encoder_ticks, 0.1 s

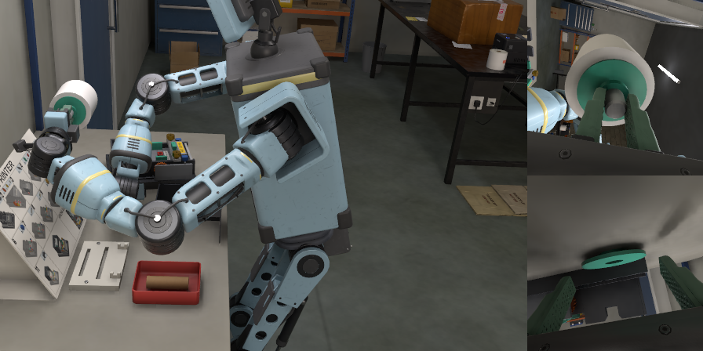R joints 96 -5 -130 75 77 -107 -13, 437 -140 35, 14 -84 -53, 99 16 0, 94. L joints 69 33 -42 85 141 -58 20, 537 73 371, -1 -99 11, 0 11 99, 22. Torso joints 487. Base. Camera 173 1577 959, -8 -90 -44, -100 6 7
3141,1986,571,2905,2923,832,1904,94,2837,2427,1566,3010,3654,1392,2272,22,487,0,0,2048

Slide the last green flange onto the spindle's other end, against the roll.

3134,2002,552,2911,2908,852,1906,94,2828,2423,1573,3010,3662,1394,2264,0,488,0,0,2048
